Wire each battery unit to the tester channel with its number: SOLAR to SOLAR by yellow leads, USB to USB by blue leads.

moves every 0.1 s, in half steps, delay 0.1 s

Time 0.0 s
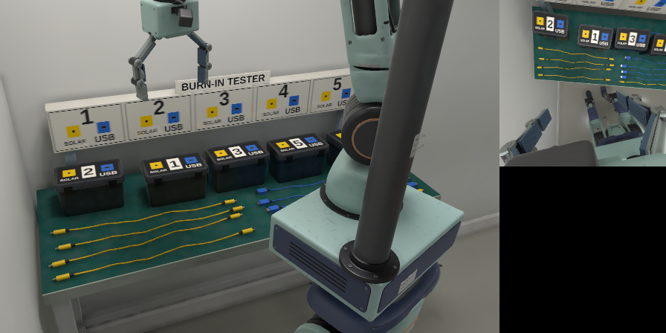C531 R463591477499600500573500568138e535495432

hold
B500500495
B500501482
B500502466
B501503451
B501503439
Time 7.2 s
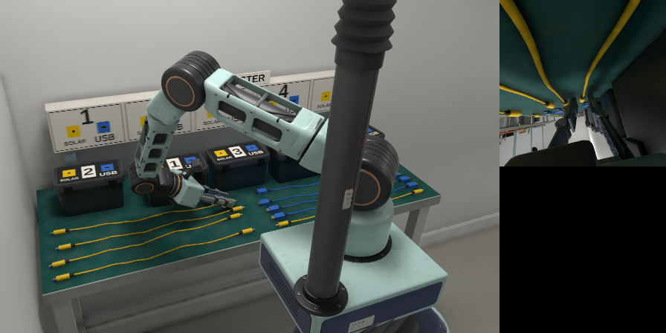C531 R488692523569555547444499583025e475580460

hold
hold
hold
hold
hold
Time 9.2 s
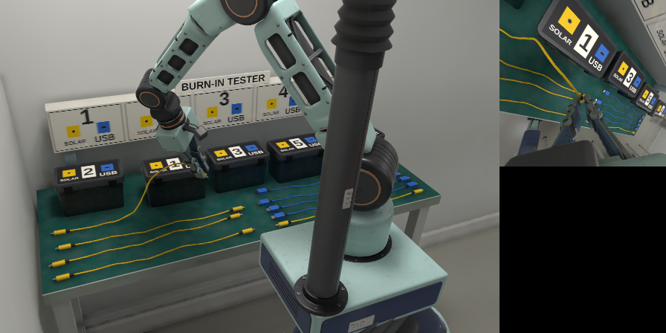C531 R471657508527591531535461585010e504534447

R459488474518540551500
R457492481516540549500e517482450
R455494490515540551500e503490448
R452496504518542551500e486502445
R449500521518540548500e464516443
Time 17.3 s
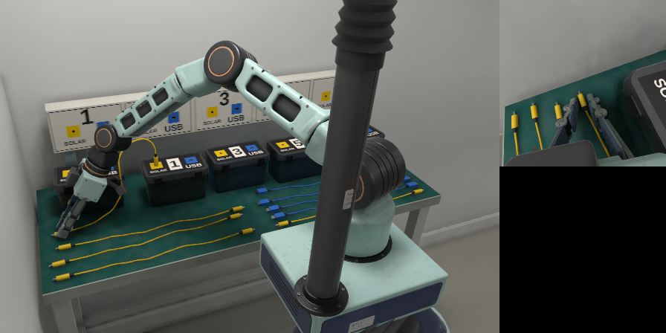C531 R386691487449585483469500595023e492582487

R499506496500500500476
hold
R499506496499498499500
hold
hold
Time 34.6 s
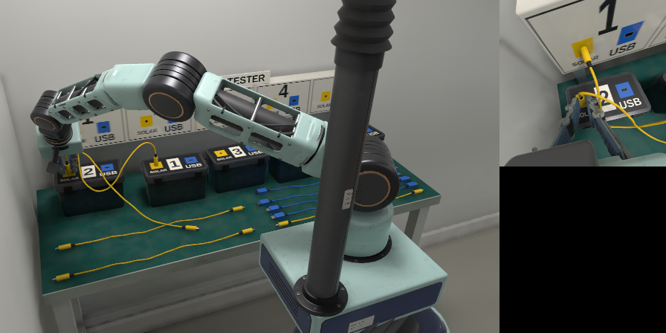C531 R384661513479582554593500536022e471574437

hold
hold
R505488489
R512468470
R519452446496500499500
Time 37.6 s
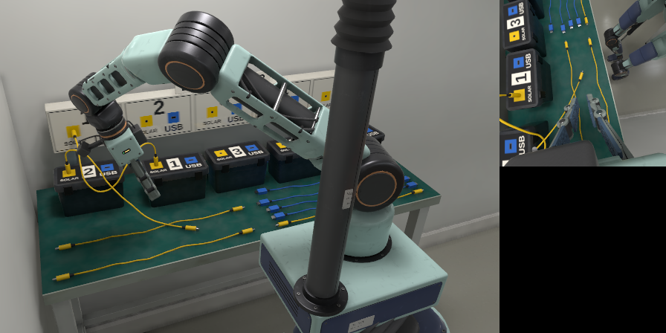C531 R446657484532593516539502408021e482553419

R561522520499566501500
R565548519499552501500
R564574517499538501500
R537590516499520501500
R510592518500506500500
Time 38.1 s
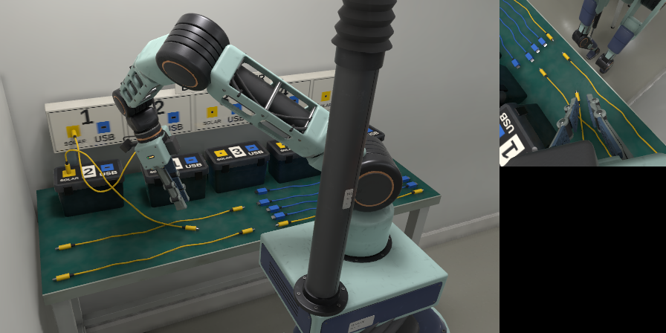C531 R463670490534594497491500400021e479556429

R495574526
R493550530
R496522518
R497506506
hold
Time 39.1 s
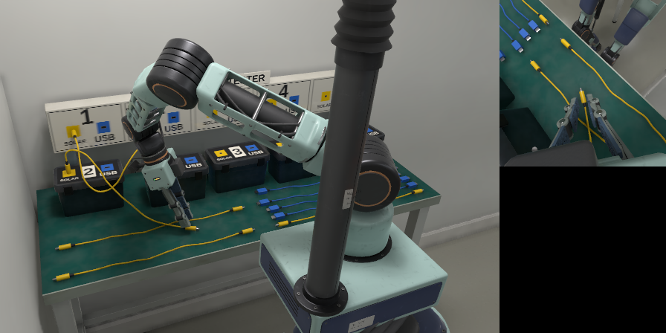C531 R463687495534594497490500400021e473568436

R507522498
R506516500
R503510500
hold
R501504499499500499490
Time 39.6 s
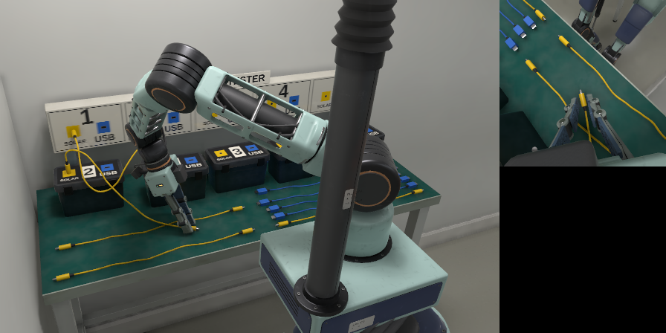C531 R464691495534594497490500400020e472570437

R501504499499500499490
R501504499500500500480
hold
hold
hold
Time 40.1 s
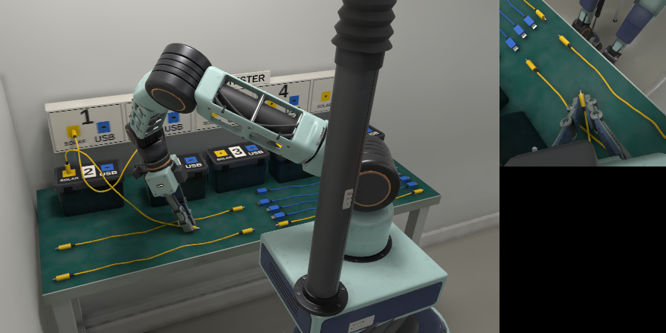C531 R464691495534594497490500400011e472570437

hold
hold
R503474489
R508444477
R511416466
R512402459499498499500e534434450
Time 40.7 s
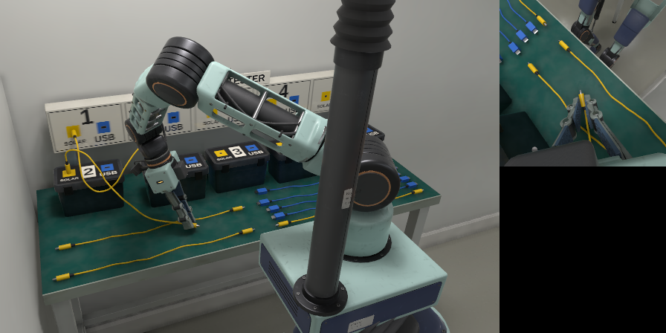C531 R465686493534594497491500400011e474565435

R502390474500484497500
R493384496500466497500
R485398516499450499500
R479418527499438499500
R475430534499432499500
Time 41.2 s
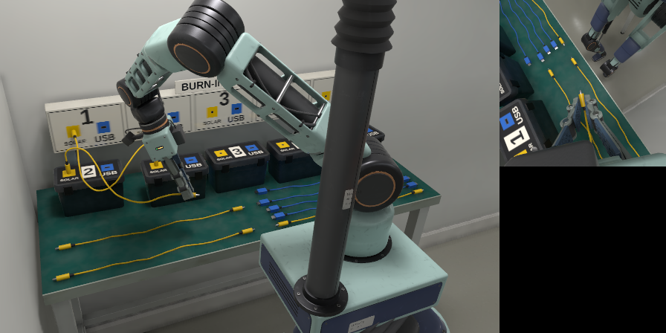C531 R465658489533594505513500401011e486547424

R474436539499430499500
R471440544500432500500
R471444547500432500500
R468446550499430501500
R466452553499432501500
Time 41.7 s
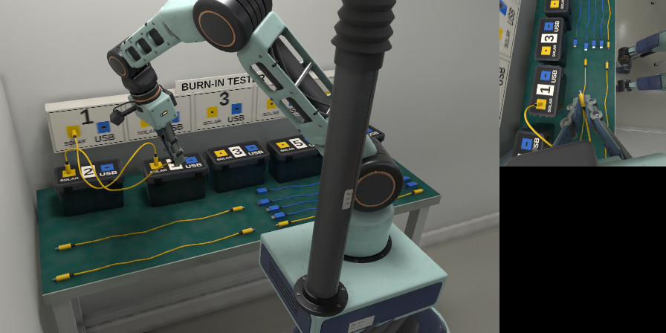C531 R459642498526594522565499424011e496538426

R466466559499434501500
R463476564499430501500
R462492569500430503500
R462506569500432503500
R463520570500430503500
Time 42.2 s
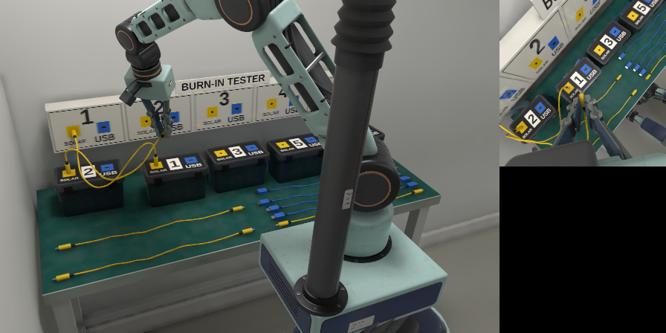C531 R449632514508595532598499479011e502534435

R466528570499434501500
R465534574500446503500
R466538570500464503500
R474534556501480501500
R482526539
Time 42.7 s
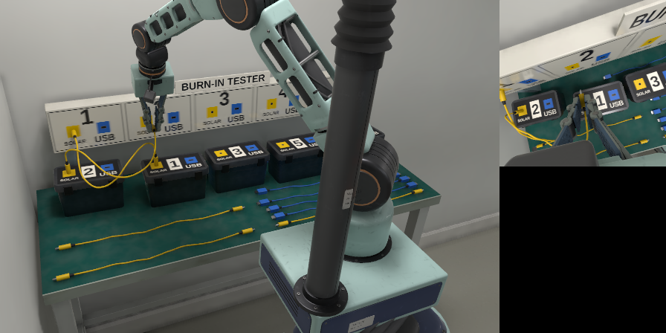C531 R438639535488595530593500537011e501539454

R492514517
R499504504
hold
hold
hold
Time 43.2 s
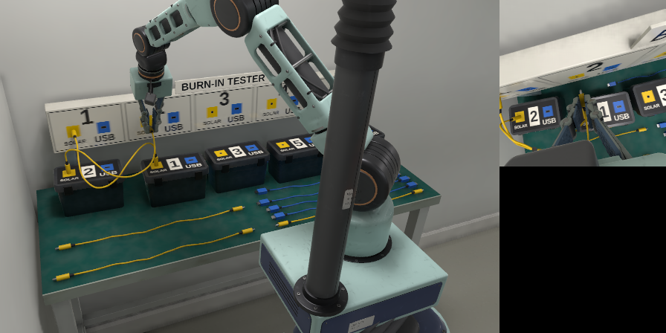C531 R436643540487594531592500540011e499543458

R496500513497500500500
R492500523
R491502527
R491500524500498500500
R490498519
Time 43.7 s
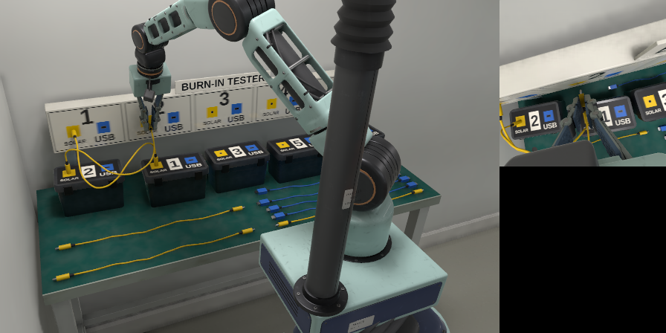C531 R434643544487595529592500540011e497546461

R493500516
R495500514
R495500514
R495498514
R493500519
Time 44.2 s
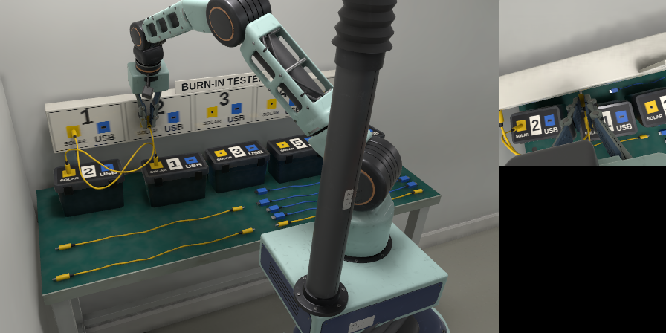C531 R433643548487595529591500541011e496549465

R491500524
R488500530
R484500537
R485500538
R485500538
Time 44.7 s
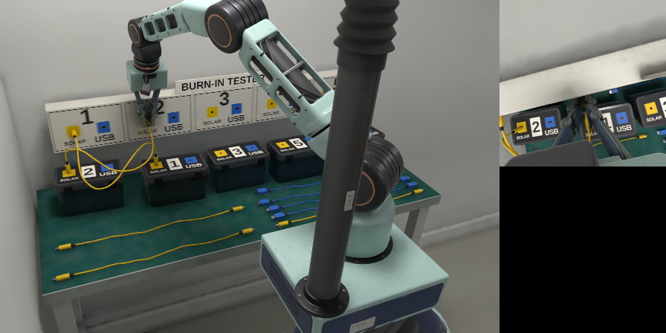C531 R432642550489596526591500540011e495553468

R488500530
R495500514
R500500500
R504500493
R504500490
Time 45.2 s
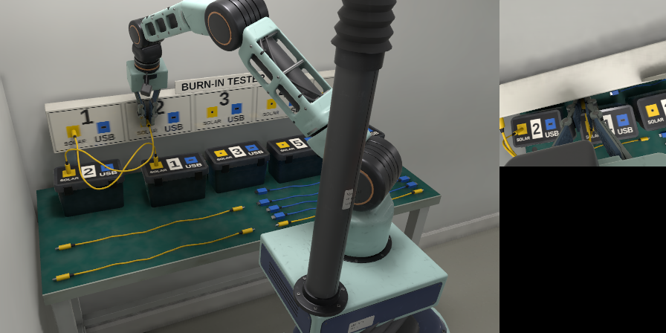C531 R431642551487595528591500540011e495552467

hold
hold
R506498491499500499513
hold
hold
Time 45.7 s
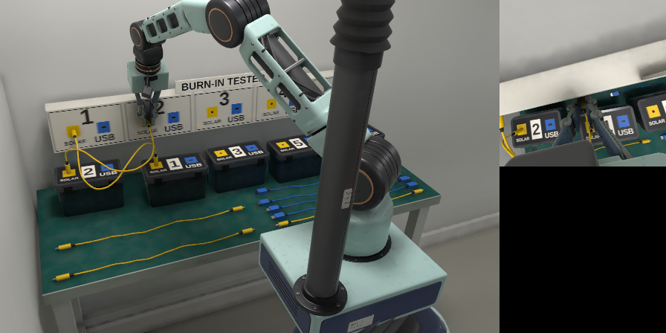C531 R432643550486595530591500541014e496550466

R500500500
R501498499
R508472486e505482480
R522448468499498499500
R547446443494488489500
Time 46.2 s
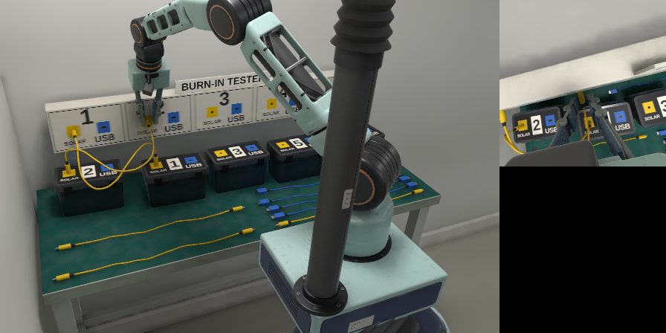C531 R433639547487595529591500541024e497548464

R569464428490478476500
R571480427485466463500
R568492432481456454497
R564500437479452449500
R564502437479452449500
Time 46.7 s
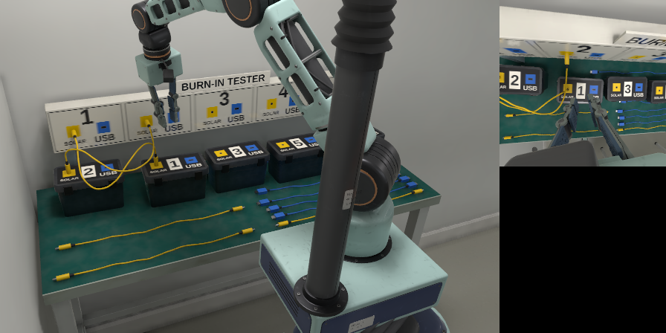C531 R451631530508598518573482566021e503538456

R564504434479454449500
R565506438479454449500
R567510439479454449500
R570512439479452449500
R573518445479452449500
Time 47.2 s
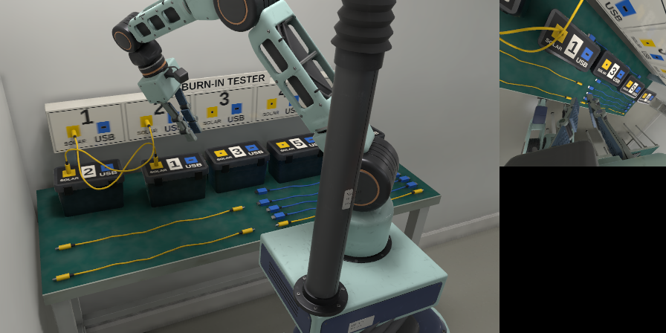C531 R469633513545588513526473592021e500539452

R574526458479454449500
R565548485481454451500
R551572505481454451500e443552501
R531596511482460455500e429574504
R518612504484466462500
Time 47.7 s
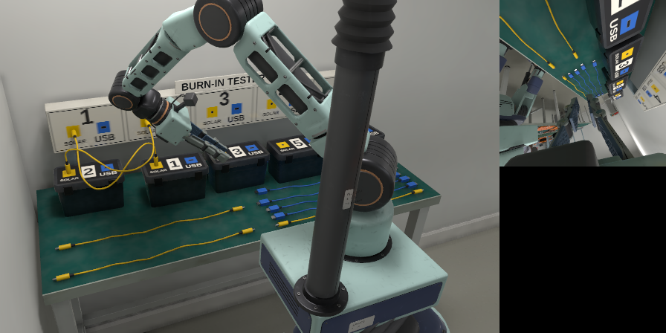C531 R486646507573563526475490596021e492545449

R508622500491478478500
R504624501496490493500
R503616508
R502602518
R502576527
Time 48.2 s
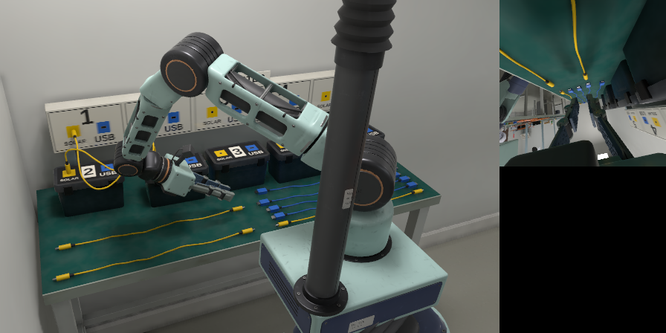C531 R488678509578554533461500592021e476569453

R503546531
R502520521
R500506508
hold
hold
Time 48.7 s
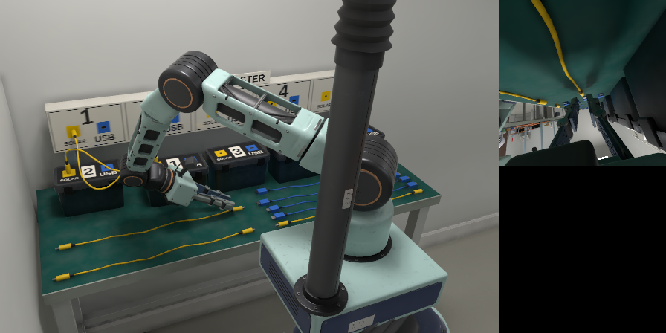C531 R488687514577554533461500592021e474579457

R509506503
R517514505
R521520507
R521520507
R517516505
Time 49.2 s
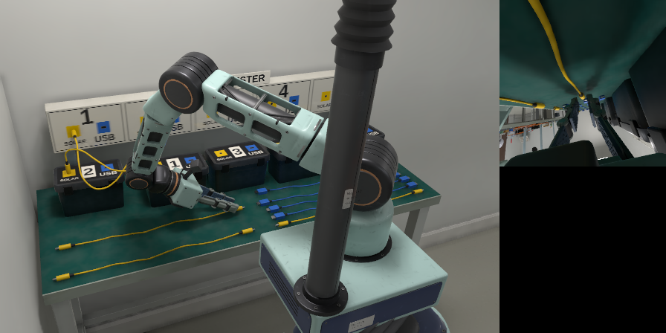C531 R492690515577555533461500592021e474580458

R511510505
R507504504
hold
hold
R501504501500500500479
hold
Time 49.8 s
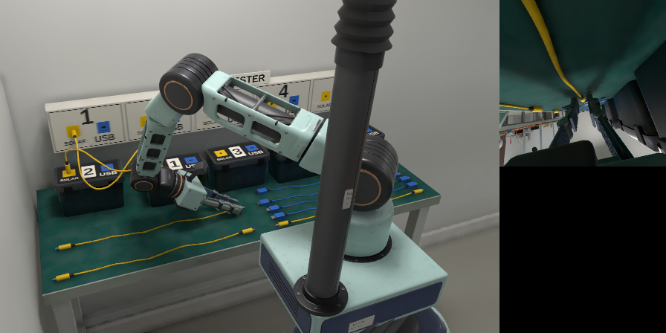C531 R493692516577555533461500592021e474581459

hold
hold
hold
hold
hold
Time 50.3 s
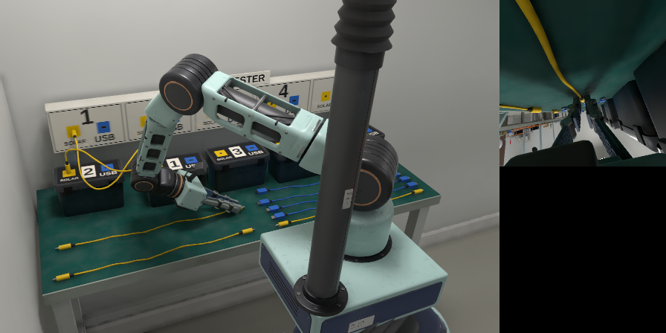C531 R493692517577554533461499592011e474581459

hold
R505472489
R511440474
R519416454
R527408440500502500500
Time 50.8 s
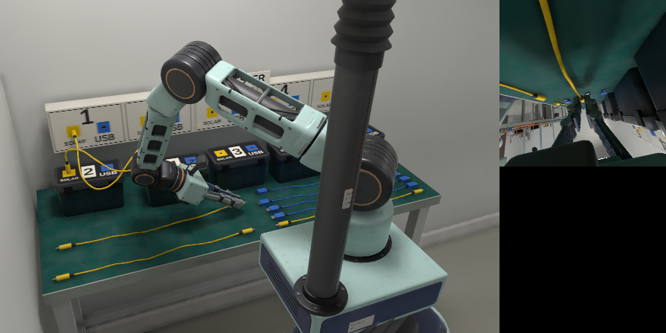C531 R495686514577555533460500592010e476574457

R536396448494512506500
R545386468488524513500
R557386496483536520500
R564392514482542522500
R573394528486550523500e604428525
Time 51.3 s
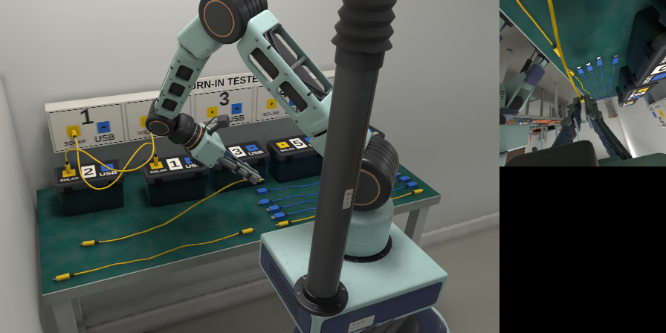C531 R507655504573567514477504597010e494545453

R573402534493554524500e592446520
R553424537505558527500e575462517
R528454538513560529500
R492502526522556529500
R462540513532552531500
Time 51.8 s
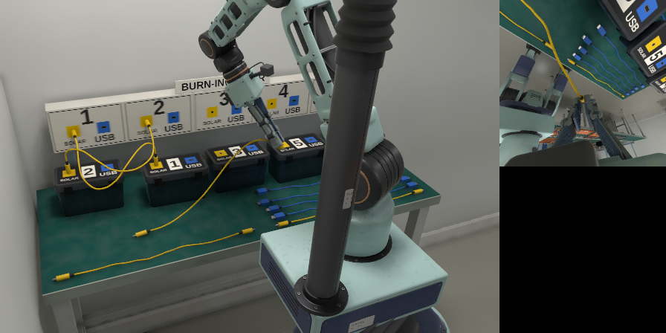C531 R521636514551584483527503596010e517531459

R451552511539550532500
R455542515542546535500
R461534521546542539500
R465528522547540540500
R469522523547536540500
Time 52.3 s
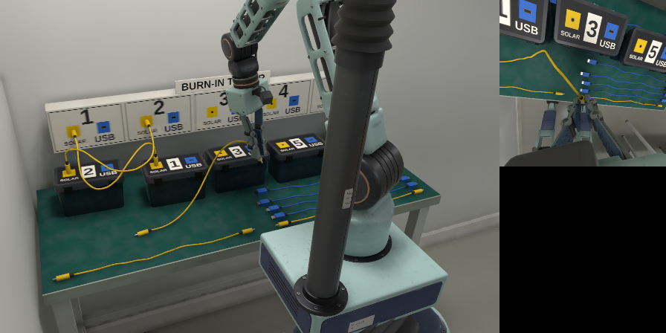C531 R510647517520598498564489576010e525526454

R471520525547534543500
R471520527547532543500
R467520535545530543500
R454520556537522536500
R442522580529516528500
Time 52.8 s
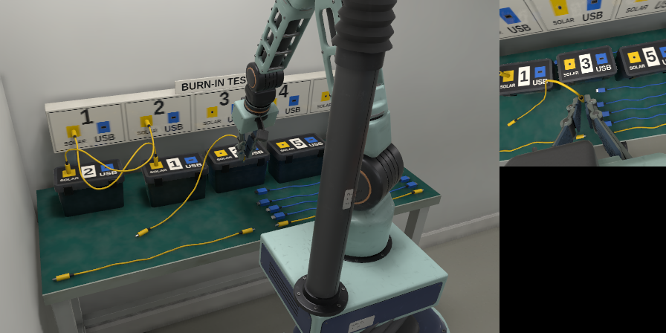C531 R500653526484589542590495544010e533521446

R438520587516508515500
R443514579
R456510563
R470508543
R485502521
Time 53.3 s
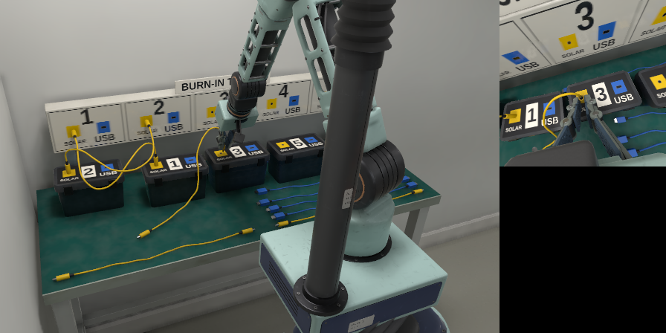C531 R486657546479583551592500539010e524529460

hold
hold
R500500500
hold
R500502500
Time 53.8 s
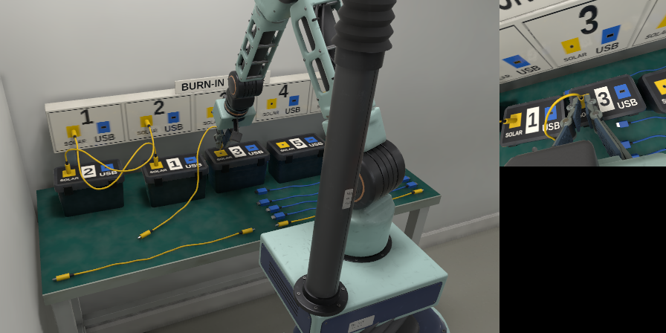C531 R485657547478583552592500539010e522530462

R501506499501500501500
R503510500503498503500
R501510499501498504500
R500512500
R500512500
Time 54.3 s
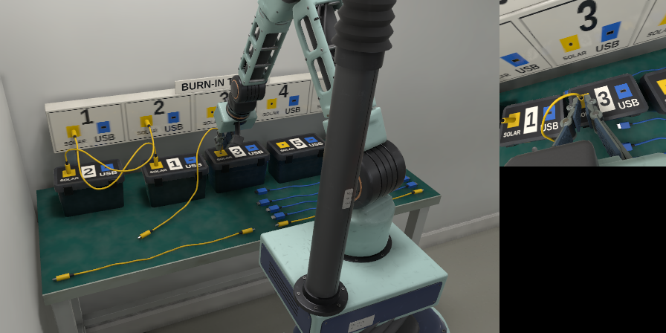C531 R485659547476582552592501540010e524531464

R499514499
R499516499
R500520497
R500522497499500499500
R500528497
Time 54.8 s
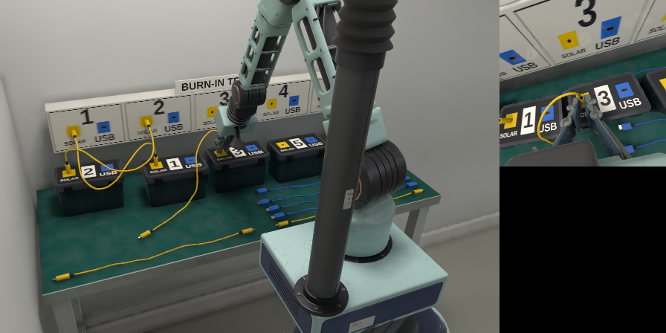C531 R485661547476581554592501540010e524532466

R499532499
R500536497
R500530497
R500528497
R500516497
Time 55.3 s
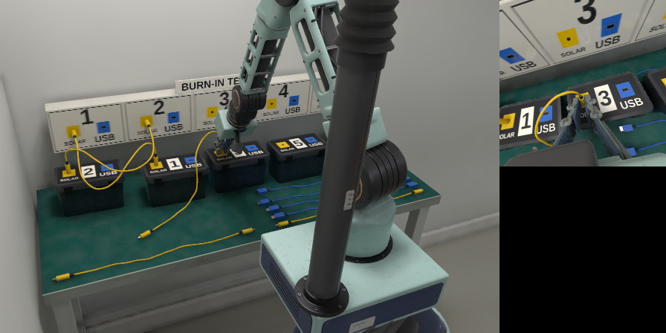C531 R485663547475580555592501540010e522533468

R500506497
R500500497
R500496497
R500494497
hold
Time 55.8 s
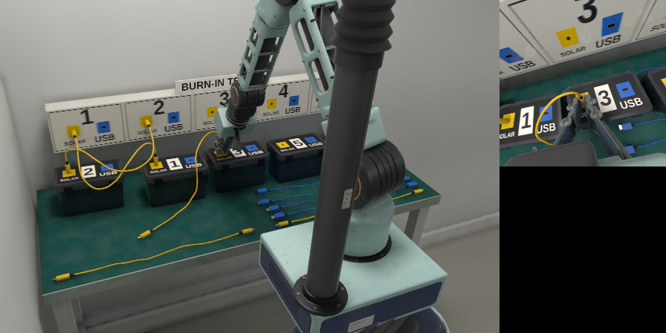C531 R485663548476582553592501540010e523532467

hold
R500494497500500500513
hold
hold
hold
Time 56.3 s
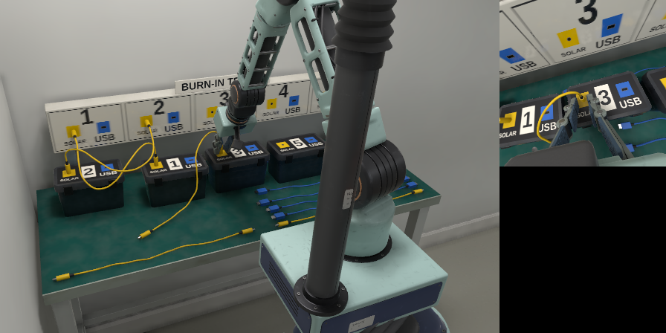C531 R485662547477582553592501540024e523532466

R504490487
R512468462
R519458429
R521466398
R515482381497496497500
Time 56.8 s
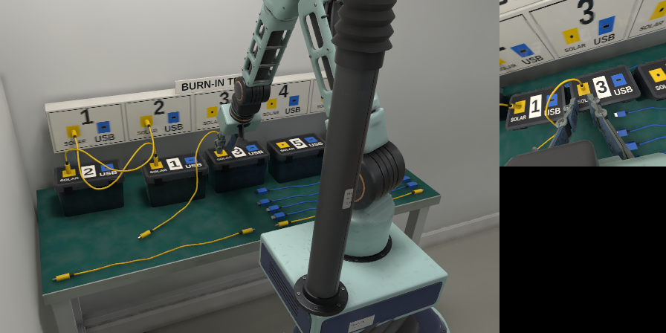C531 R488656539476582553592501540024e526527458

R502494374490488493500
R487502393480476489500
R475504428473466488500
R470504457467462488500e526500528
R460502464463454489500
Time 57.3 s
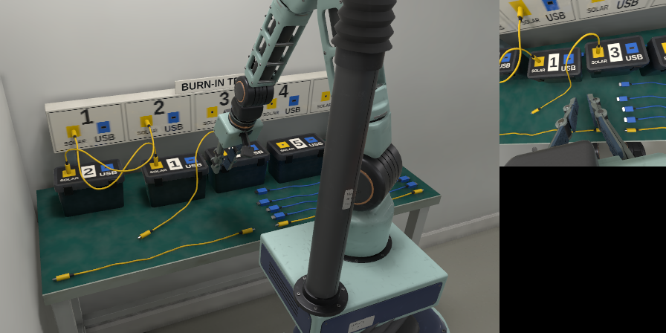C531 R486654510474590535582501557024e533520443

R446502464459444491500
R441504471459440497500
R439506477460440504500
R439508480466438509500
R440508484472434515500
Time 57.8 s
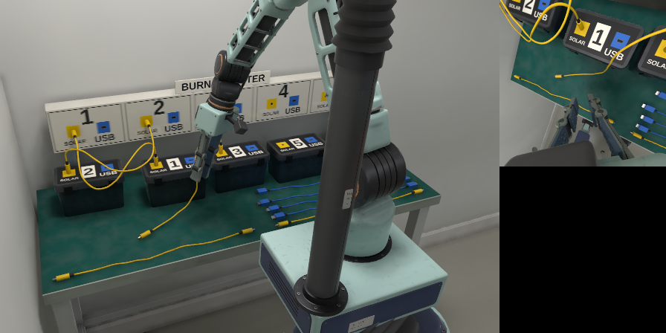C531 R472655501473596488543523587024e531526459

R443510484482434519500
R446512484492434523500
R449516484503434525500
R453516485513436527500
R457518484520436525500
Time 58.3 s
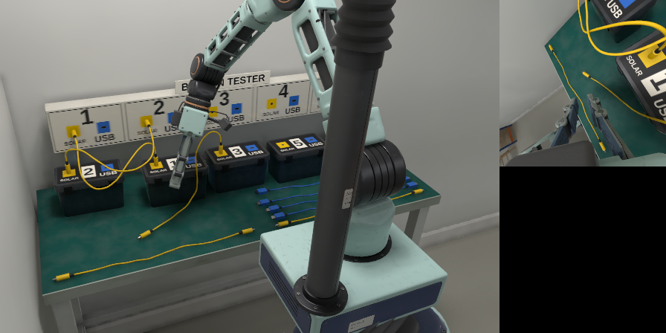C531 R458659497474589463481533592024e525538477

R460520484527438524500e483508500
R457530484531442519500
R453544480536442515500
R456570482527460509500
R464588485513482504500
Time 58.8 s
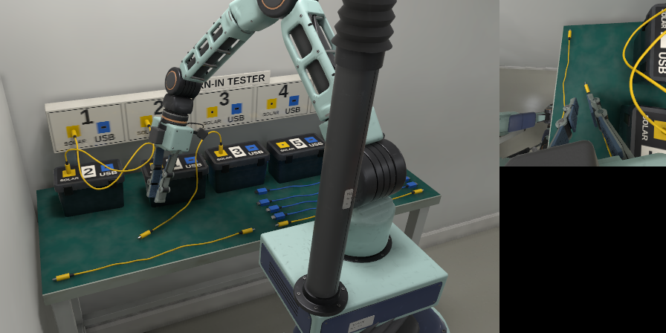C531 R445668492477593473430503571024e519542478

R477584492
R486568495
R496538499501502501500
R500514500
hold
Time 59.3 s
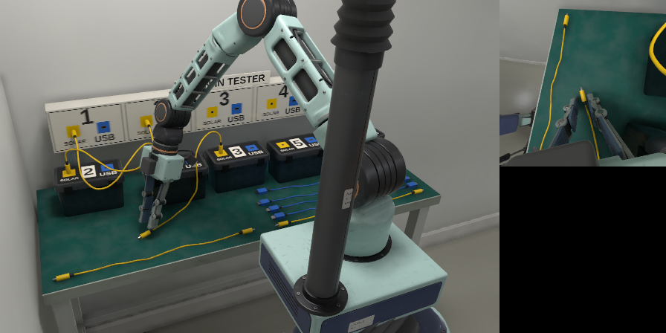C531 R441685490477594475427501568024e510553484

hold
R497510497
R496520496
R494526494
R494526494
